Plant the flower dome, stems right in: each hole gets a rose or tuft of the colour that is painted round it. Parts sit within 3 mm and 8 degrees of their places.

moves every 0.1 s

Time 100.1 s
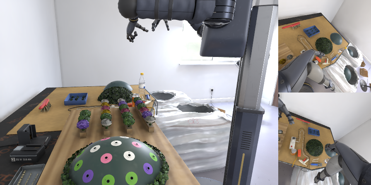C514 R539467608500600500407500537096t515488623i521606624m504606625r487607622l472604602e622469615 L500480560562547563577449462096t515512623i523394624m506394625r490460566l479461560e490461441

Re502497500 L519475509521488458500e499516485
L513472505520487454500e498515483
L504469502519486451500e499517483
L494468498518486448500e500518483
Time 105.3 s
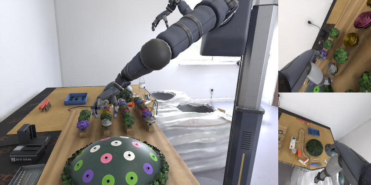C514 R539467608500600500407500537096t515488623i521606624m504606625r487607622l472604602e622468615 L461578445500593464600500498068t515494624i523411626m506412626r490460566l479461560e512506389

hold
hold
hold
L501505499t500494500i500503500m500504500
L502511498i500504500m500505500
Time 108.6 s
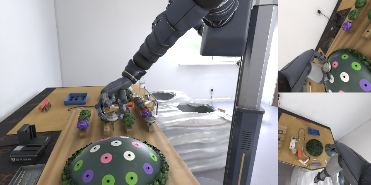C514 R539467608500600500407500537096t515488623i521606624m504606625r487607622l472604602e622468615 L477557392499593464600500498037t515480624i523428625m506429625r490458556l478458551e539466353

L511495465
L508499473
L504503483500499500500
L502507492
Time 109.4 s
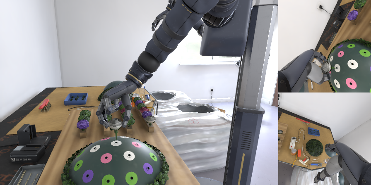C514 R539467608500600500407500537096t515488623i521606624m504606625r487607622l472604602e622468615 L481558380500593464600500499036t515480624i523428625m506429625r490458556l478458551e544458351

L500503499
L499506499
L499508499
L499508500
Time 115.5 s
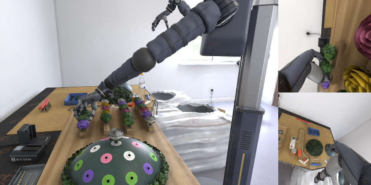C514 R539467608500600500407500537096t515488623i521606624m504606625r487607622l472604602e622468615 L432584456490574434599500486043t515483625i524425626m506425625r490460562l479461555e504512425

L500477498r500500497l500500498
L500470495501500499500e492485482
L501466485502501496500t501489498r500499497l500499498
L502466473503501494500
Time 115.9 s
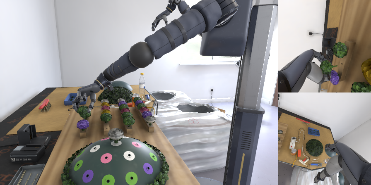C514 R539467608500600500407500537096t515488623i521606624m504606625r487607622l472604602e623468615 L432574454491575435599499485041t515483625i523426625m507426625r491460559l479460553e501506416

L503472460504501492500
L504479451506502491500r499499499l500499499
L504487447506502490500
L504492447506502489500
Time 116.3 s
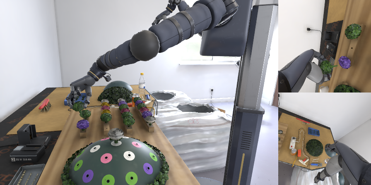C514 R539467608500600500407500537096t515488623i521606624m504606625r487607622l472604602e622468615 L434562433500581441597487482040t515481624i523427625m507426625r490459557l478459552e504498394

L504496447506502489500t500491499r500499499l500499499e515481460
L504498446506502489500e515480464
L504501446506502489500t500489498i500507499m499507498r500498499e516482469
L504503446506502490500
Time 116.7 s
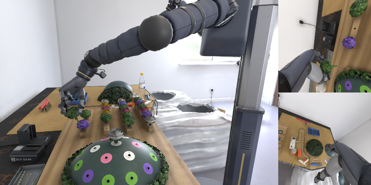C514 R539467608500600500407500537096t515488623i521606624m504606625r487607622l472604602e622468615 L437562410512585448593472476039t515481624i523427625m506427625r490458556l478458551e511490378

L505505446506502490500
L505506446506502490500
L505507447506502490500
L505509448506502490500
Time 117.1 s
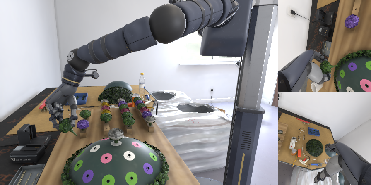C514 R539467608500600500407500537096t515488623i521606624m504606625r487607622l472604602e622468615 L439564386524586456587461471038t515481624i524428625m506428625r490457556l478458551e517486370

L506511449506502490500
L507511452505501492500
L507512460503501495500
L507511470501501497500
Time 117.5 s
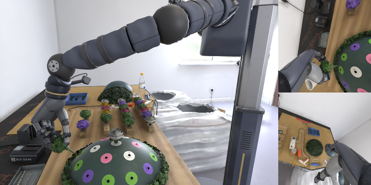C514 R539467608500600500407500537096t515488623i521606624m504606625r487607622l472604602e622468615 L442569366533586462582453466037t515481624i524429625m506428625r490457556l478458551e518487370

L507510484
L506508494
L503504499
hold
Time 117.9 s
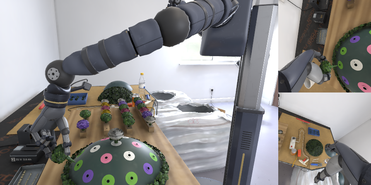C514 R539467608500600500407500537096t515488623i521606624m504606625r487607622l472604602e622468615 L445573362534586462581452465037t515481624i524429625m506428625r490457556l478458551e519488369

hold
L502503501
L504506502
L504506502
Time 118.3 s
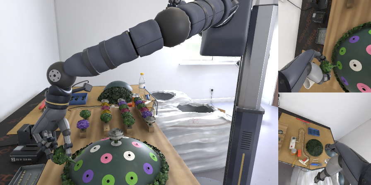C514 R539467608500600500407500537096t515488623i521606624m504606625r487607622l472604602e622468615 L445574362534586461581452465037t515481624i524429625m506428625r490457556l478458551e519488369

L504506502
L506507503
L507508503
L506508503
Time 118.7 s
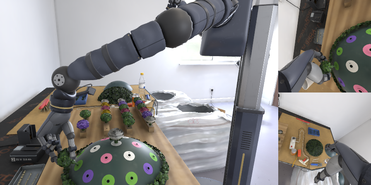C514 R539467608500600500407500537096t515488623i521606624m504606625r487607622l472604602e622468615 L448577363534586461581452465037t515481624i524429625m506428625r490457556l478458551e521489368

L505507503501500500500
L504506502
L503504501t500489498i499505499m501505499
hold
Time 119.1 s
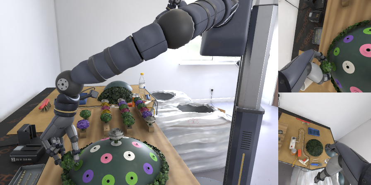C514 R539467608500600500407500537096t515488623i521606624m504606625r487607622l472604602e622468615 L450580364534586462581453465037t515480624i524429625m506428625r490457556l478458551e521489368

L501500501
hold
hold
L500500500t501492499i499504499m500504499
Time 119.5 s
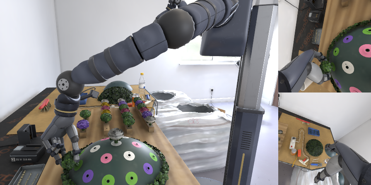C514 R539467608500600500407500537096t515488623i521606624m504606625r487607622l472604602e622468615 L450580364534586462581453465037t514480624i524429625m507428625r490457556l478458551e521489368

L499499499t500497500i500501500m500501500
Lt500501500i500499500m500499500
L499497500t500502500i500498500m500498500
L496494498t500503500i500497500m500497500
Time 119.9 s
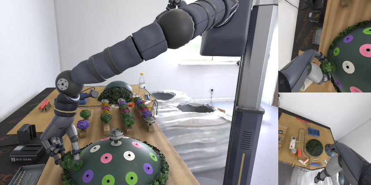C514 R539467608500600500407500537096t515488623i521606624m504606625r487607622l472604602e622468615 L449580364534586462581453465041t514482624i524427625m507426625r490457556l478458551e521489368

L492490497t500504500i500496500m500496500
L490487500t500511500i500487500m500488500r500502504l500502504
L489486506499500501500t501510500i500487500m500488500l500501503
L489489521498498503500r500502507l501502505e496494502
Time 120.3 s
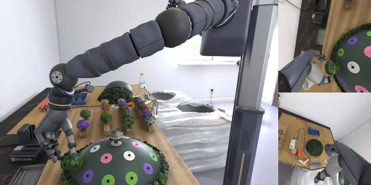C514 R539467608500600500407500537096t515488623i521606624m504606625r487607622l472604602e622468615 L445574364534586462581453465061t514492624i524415625m507415625r490458559l478459553e520488369

L492493536497497506500r500500504l500500503e497494500
L494496546495496509500r500500504l500500503
L494498552494494512500t500501500i500499500l500500502
L495499554494493513500r500500502
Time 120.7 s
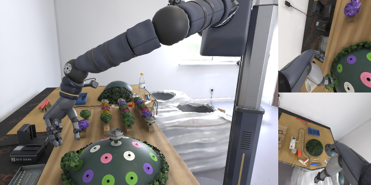C514 R539467608500600500407500537096t515488623i521606624m504606625r487607622l472604602e622468615 L442572383525587458589462474067t515495624i524412625m507412625r490459564l478460557e518488370

L495500553494493512500l501500501
L495501553494494512500r500501501l501500501
L495501553494494513500r500501501
L495502553494493513500l500501501
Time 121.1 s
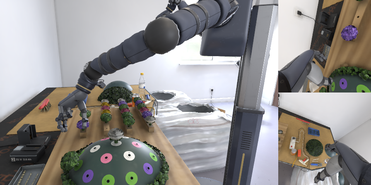C514 R539467608500600500407500537096t515488623i521606624m504606625r487607622l472604602e622468615 L439572406513587452596478485068t515495624i524412625m507412625r490460565l479460559e514494378

L496503553494493512500e483520535
L496504552494494512500e483519539
L496505549494495512500
L497507542496496508500
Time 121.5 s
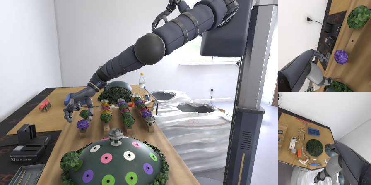C514 R539467608500600500407500537096t515488623i521606624m504606625r487607622l472604602e622469615 L437574429502583445600495496068t515495624i524412625m507412625r490460566l478461559e507503394

L497507534498497505500
L498507521
L499507511499500501500
L500504504
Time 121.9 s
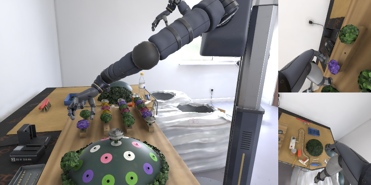C514 R539467608500600500407500537096t515488623i521606624m504606625r487607622l472604602e622468615 L436577439499582443600500499068t515495624i524412625m507412625r490460566l478461559e505508405

L501502501
hold
hold
L500506500t500495500i500505500m499504500
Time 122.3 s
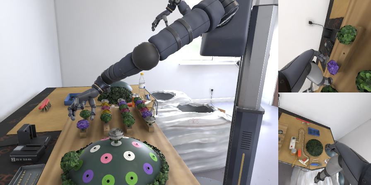C514 R539467608500600500407500537096t515488623i521606624m504606625r487607622l472604602e622468615 L436578440499582443600500499068t515495624i524412625m507412625r490460566l478461559e505508405

L500512500t500494500m499505500
L500515500t500494500i500505500m500505500
L500514499t500495500i500505500m500505500
L500510500t500496500i500505500m500505500
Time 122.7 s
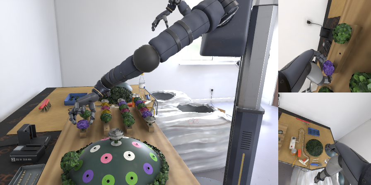C514 R539467608500600500407500537096t515488623i521606624m504606625r487607622l472604602e622468615 L436583440499582443600500499055t515488624i524418625m506418625r490460566l478461559e506510408

L500506500t500496500i500505500m500505500
Lt500496500i500505500m500505500
Lt500496500i500505500m500505500
L500500500t500501500i500505500m500505500
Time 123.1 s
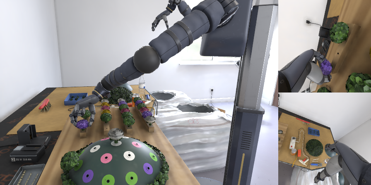C514 R539467608500600500407500537096t515488623i521606624m504606625r487607622l472604602e622468615 L436585440499582443600500499046t515485624i524424625m506424625r490460566l478461559e506511408

Lt500498500i500501500m500501500
Lt500492499i500501499m500501499r500500499l501500499
Lt501487498i500502499m500502499r500500497l501500497
Li499504500m500504499
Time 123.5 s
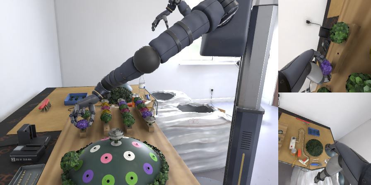C514 R539467608500600500407500537096t515488623i521606624m504606625r487607622l472604602e622468615 L436585440499582443600500499044t515483624i524424625m506424625r490460565l479461558e506511408

L500499500t501489499i499507500m500506499r500500497l501500497
L500493500t500490499m500507499r500500497
L500486499t500490499i500507499l500500498
L500481495r500500497l500500498
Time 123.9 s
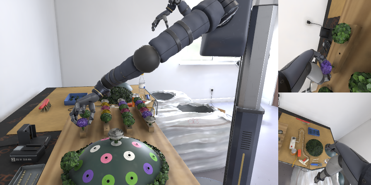C514 R539467608500600500407500537096t515488623i521606624m504606625r487607622l472604602e622468615 L436582440499582443600500498041t515482624i524426626m506426625r490460561l479461555e506510407

L501479489501500499500e498487483
L502479475502499498500t500489499r500499497l500499498e502483471
L503480460504499497500e507482461
L503481451506499495500t500489498i499506499m500506498l500499498e512479455
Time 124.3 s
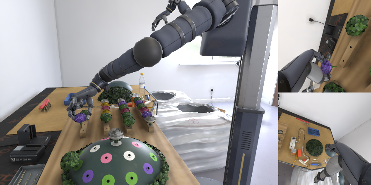C514 R539467608500600500407500537096t515488623i521606624m504606625r487607622l472604602e622468615 L437573429501584445600498499039t515481624i524427625m506427625r490459558l479460552e507503395

L504482448508498494500r500499499l500499499e515476455
L504484447509498493500e517475458
L504485447509498493500e518474462
L505486446509498493500r499499499l500499499
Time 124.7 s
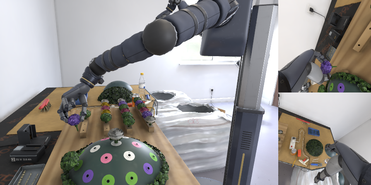C514 R539467608500600500407500537096t515488623i521606624m504606625r487607622l472604602e622468615 L439566406511589456599488501038t515480624i523427625m507427625r490459557l478459551e514492376

L505487446509498493500
L506488446509497493500
L506489446509497493500
L507491445509498493500
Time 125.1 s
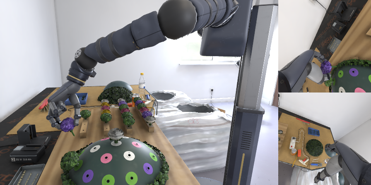C514 R539467608500600500407500537096t515488623i521606624m504606625r487607622l472604602e622468615 L442561383523593469597477502037t515480624i523428625m507428625r490458556l478458551e522483365

L508492446509498494500
L509494446509498493500
L510497446509498493500
L513501447509498494500
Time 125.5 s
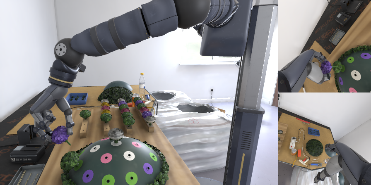C514 R539467608500600500407500537096t515488623i521606624m504606625r487607622l472604602e622468615 L446558359533593483594467501037t515480624i523428625m507428624r490458556l478458551e527478360

L515507451509498494500
L517514464507499495500
L518521478504499496500
L517524492502499497500
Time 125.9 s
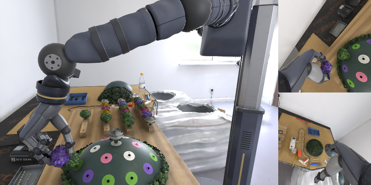C514 R539467608500600500407500537096t515488623i521606624m504606625r487607622l472604602e622468615 L453564343540591494592460500037t515480624i523428625m507428624r490458556l478458551e528480360

L515524504502500499500
L510519508
L506511507
L503505505
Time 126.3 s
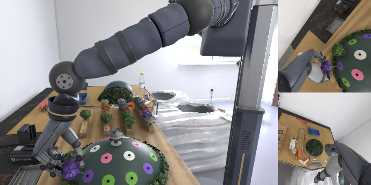C514 R539467608500600500407500537096t515488623i521606624m504606625r487607622l472604602e622468615 L458572346541591496591459499037t515480624i523428625m507428624r490458556l478458551e529482360

L501502501500500499500
hold
hold
L501502502
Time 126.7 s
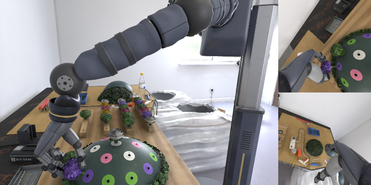C514 R539467608500600500407500537096t515488623i521606624m504606625r487607622l472604602e622468615 L458573346542591496591458499037t515480624i523428625m507428624r490458556l478458551e529482360

L503504503
L503506504
L503506504
L503507506
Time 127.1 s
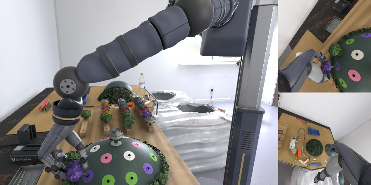C514 R539467608500600500407500537096t515488623i521606624m504606625r487607622l472604602e622468615 L460575347542591496591458499037t515480624i523428625m507428624r490458556l478458551e529482360

L504508506
L504508506
L504507505
L503505504
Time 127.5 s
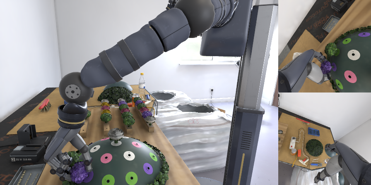C514 R539467608500600500407500537096t515488623i521606624m504606625r487607622l472604602e622468615 L461579350542591496591458499037t515480624i523428625m507428624r490458556l478458551e530483360

L501504503
hold
hold
hold
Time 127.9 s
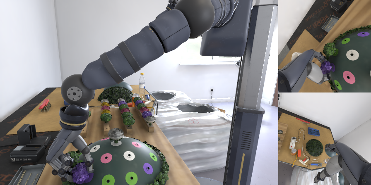C514 R539467608500600500407500537096t515488623i521606624m504606625r487607622l472604602e622468615 L461580351542591496591458499037t515480624i523428625m507428624r490458556l478458551e530483360

L500500500t501495500i500502500m500502500
L500499499t501500500i500500501m500501500
Lt500501500i500498500m500499500
L499498498t500502500i500497500m500497500
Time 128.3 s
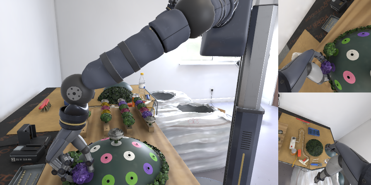C514 R539467608500600500407500537096t515488623i521606624m504606625r487607622l472604602e622468615 L461579350542591496591458499040t515482624i523426626m507426625r490458556l478458551e530483360

L497494496t499503500i500496500m500496500
L495489493t500508500i500492500m500492500r500501502l500501501
L492481490t500512500i500488500m500488500r501503503l501503503
L490476491499500501500m500490500r500501506l500501504
